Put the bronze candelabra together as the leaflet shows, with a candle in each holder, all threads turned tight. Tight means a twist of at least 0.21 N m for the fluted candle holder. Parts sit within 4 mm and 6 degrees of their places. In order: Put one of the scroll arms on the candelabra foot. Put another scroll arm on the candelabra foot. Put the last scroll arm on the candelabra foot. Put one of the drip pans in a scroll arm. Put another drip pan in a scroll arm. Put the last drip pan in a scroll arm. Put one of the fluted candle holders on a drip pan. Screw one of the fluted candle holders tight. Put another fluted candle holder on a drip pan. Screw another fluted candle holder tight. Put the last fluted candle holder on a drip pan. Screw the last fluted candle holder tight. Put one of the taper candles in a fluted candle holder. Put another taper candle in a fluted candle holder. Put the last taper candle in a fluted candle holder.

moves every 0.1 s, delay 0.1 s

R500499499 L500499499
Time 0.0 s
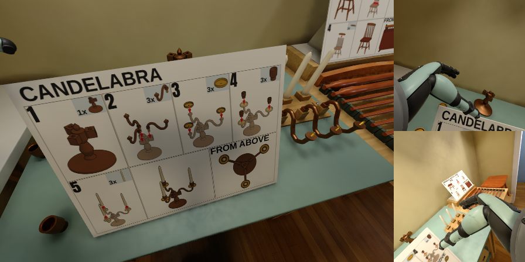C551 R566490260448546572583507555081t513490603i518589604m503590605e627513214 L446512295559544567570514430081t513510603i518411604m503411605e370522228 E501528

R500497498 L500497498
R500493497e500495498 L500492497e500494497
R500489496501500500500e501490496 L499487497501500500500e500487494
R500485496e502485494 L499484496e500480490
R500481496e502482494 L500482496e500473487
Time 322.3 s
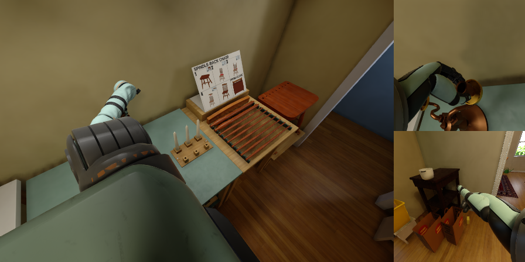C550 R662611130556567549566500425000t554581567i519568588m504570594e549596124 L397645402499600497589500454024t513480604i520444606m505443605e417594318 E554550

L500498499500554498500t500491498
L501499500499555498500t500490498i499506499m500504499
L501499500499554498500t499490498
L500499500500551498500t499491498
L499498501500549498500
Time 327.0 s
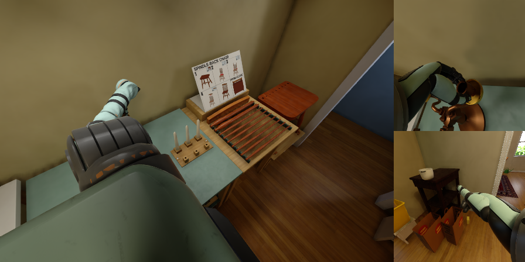C550 R662611130556567549566500425000t554581567i519568588m504570594e549596124 L397645402499600498599501483026t512481605i520442605m506443605e423594324 E554550

L501499501500523499500i499502499
L500499501500543499500t500493499i500503499m500504499
L500498500500551498500
L500498500499553498500t501491498i500503500m500505499
L501499500499554498500t501490498
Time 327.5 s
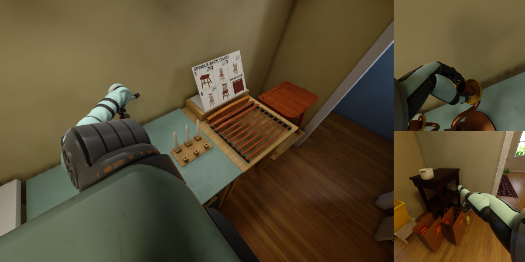C550 R662611130556567549566500425000t554581567i519568588m504570594e549596124 L397645402499600497569498428024t513479605i520442605m505443605e409587312 E554550

L502499501500554498500i499504499
L501498501500551498500t499491498
L499498501500547498500
L499498501500546498500
L500498502500546498500
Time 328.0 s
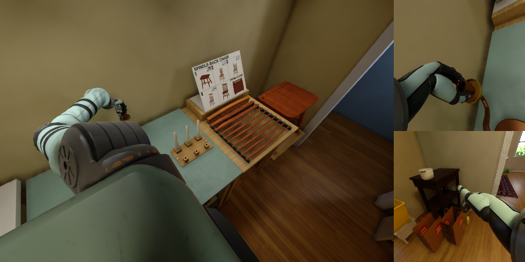C550 R662611130556567549566500425000t554581567i519568588m504570594e550596124 L397645402499600496480496402024t513479605i520441605m505443605e408583315 E554550

L502498501501538498500
L503498501501520499500
L502498500500506500500
hold
hold
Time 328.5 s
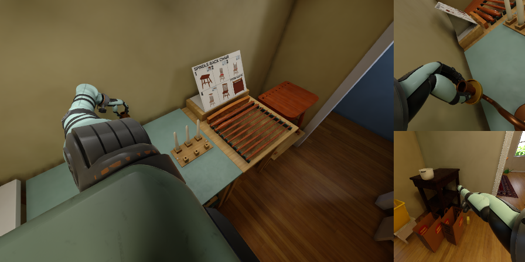C550 R662611130556567549566500425000t554581567i519568588m504570594e549596124 L397645402500600498440498420024t513479605i520442605m505443605e416582325 E554550

hold
Lt498492498i500503499
Lt499497499i500501500m500502499
Lt500501500i500499500m500499500
hold
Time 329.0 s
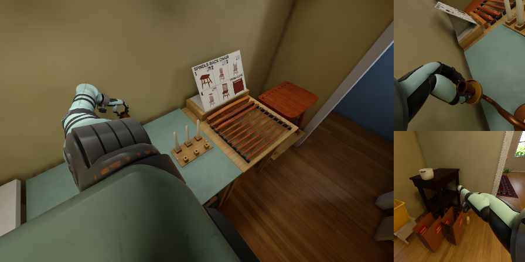C550 R662611130556567549566500425000t554581567i519568588m504570594e549596124 L397645402499600498440498420027t513481605i520441605m505442605e416582326 E554550

Lt500501500i500498500m500498500
Lt500502500i500497500m500497500
Lt500504500i500496500m500496500
Li500498500
Lm500497500
Lt500501500m500499500
L501499501500499500500
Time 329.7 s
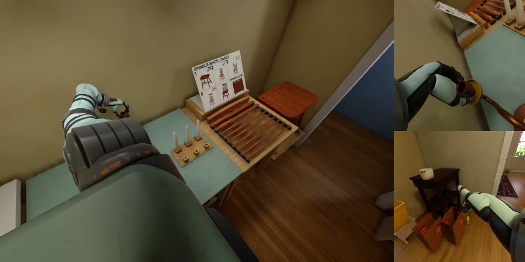C550 R662611130556567549566500425000t554581567i519568588m504570594e549596124 L397645402499600498440498420034t513485605i520437605m505437605e416582326 E554550

L500499501500484501500
L499499500499466502500t500499500
L500498498500457501500
L502498498502455501500
L504499499502454501500e492500483
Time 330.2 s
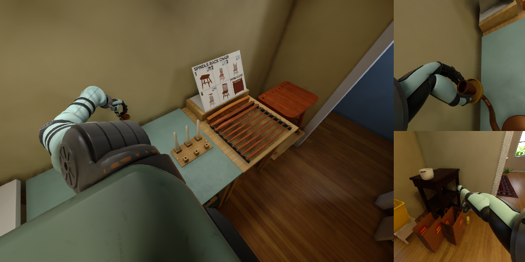C550 R662611130556567549566500425000t554581567i519568588m504570594e550596124 L397645402498600496496496400034t513484605i520438605m505437605e405580312 E554550

L504499500501451500500e507521491
L501499502501446501500e516526503
L500500502501443503500
L500498501501443503500
L500498500500443502500
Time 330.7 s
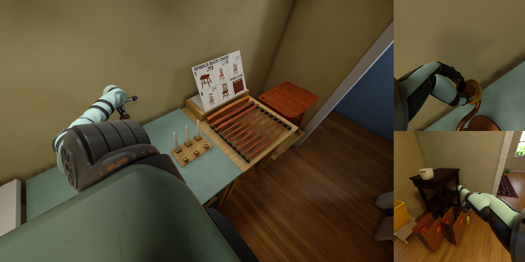C550 R662611130556567549566500425000t554581567i519568588m504570594e549596124 L397645402500600498583499444034t513484605i520438605m505437605e414592315 E554550

L500499500499446502500
L502499500499465502500
hold
L501499499499498501500
hold
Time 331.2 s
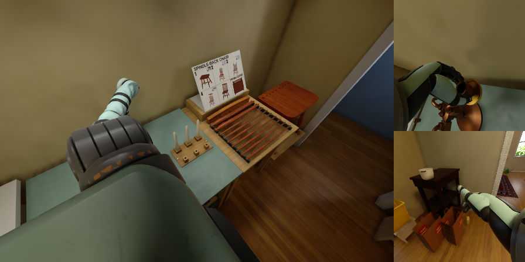C550 R662611129556567549566500425000t554581567i519568588m504570594e549596124 L397645402499600498600501493034t513484605i520438605m505437605e426594326 E554550

Lt500497500i500501501m500503500
Lt500494500i500504501m500505500
Li500505500m500505500
Lt500499500i500507500m500505500
Li500507500m500505500
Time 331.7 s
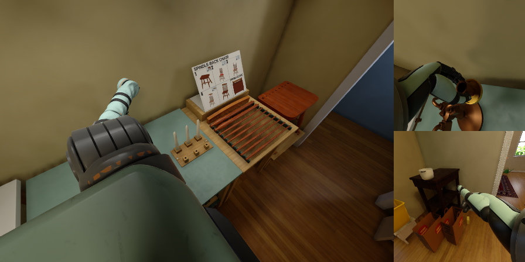C550 R662611130556567549566500425000t554581567i519568588m504570594e549596124 L397645402499600498600501493026t513481605i520442606m505442606e427594327 E554550

Lt500497499i500502499m500501499
Lt501491498i500502499m500502499
Lt501486497i499502498m500502498
L501499500500502500500t501488498i499503499m500503499
L500499500500521500500i499504499m500504499
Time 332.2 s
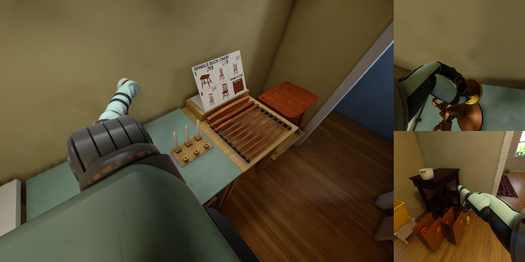C550 R662611130556567549566500425000t554581567i519568588m504570594e549596124 L397645402499600498600501492024t513479605i520443605m505443605e426595326 E554550

L500498501500544499500
L500498500499554498500
L500498500499556498500e463477469
L500499500500556498500
L501499500500555498500
